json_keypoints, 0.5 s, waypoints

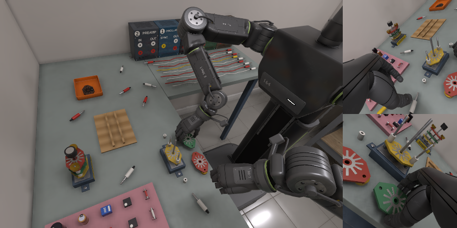R 454 -51 27, 0 0 -100, 100 1 0, 51, tips 13 7 105, 18 70 105, 3 70 105, -10 69 102, -23 71 92. L 498 172 172, -10 -22 -97, -90 43 0, 16, tips 13 -19 105, 12 -59 106, 6 -36 62, -8 -34 55, -18 -33 50. Base. Camera 738 275 619, -34 -59 -73, -91 41 9
{"right": {"points": [454.8, -51.8, 147.3, 419.2, -51.7, 27.4, 489.7, -51.1, 27.2], "thumb": [12.6, 7.0, 104.7], "index": [17.7, 70.4, 105.5], "middle": [3.4, 69.8, 105.5], "ring": [-10.3, 69.0, 102.4], "little": [-23.0, 70.5, 91.6]}, "left": {"points": [510.7, 198.3, 288.8, 482.0, 179.4, 172.4, 514.4, 164.2, 172.4], "thumb": [12.6, -19.4, 104.7], "index": [12.4, -59.0, 105.8], "middle": [5.7, -36.4, 62.2], "ring": [-8.3, -33.9, 55.4], "little": [-17.7, -32.9, 49.8]}, "base": [0.0, 0.0, 0.000]}

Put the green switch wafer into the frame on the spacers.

{"right": {"points": [454.2, -52.3, 158.7, 427.8, -52.2, 38.7, 480.0, -51.7, 38.6], "thumb": [13.8, 28.7, 101.4], "index": [16.9, 57.5, 103.9], "middle": [3.3, 60.6, 104.1], "ring": [-10.3, 62.4, 102.4], "little": [-23.0, 64.2, 91.6]}, "left": {"points": [511.0, 198.4, 288.7, 482.4, 179.5, 172.4, 514.6, 164.3, 172.3], "thumb": [12.7, -18.7, 104.6], "index": [12.3, -58.9, 105.8], "middle": [5.6, -36.4, 62.3], "ring": [-8.4, -33.9, 55.3], "little": [-18.0, -33.3, 49.3]}, "base": [0.1, 0.0, 0.000]}
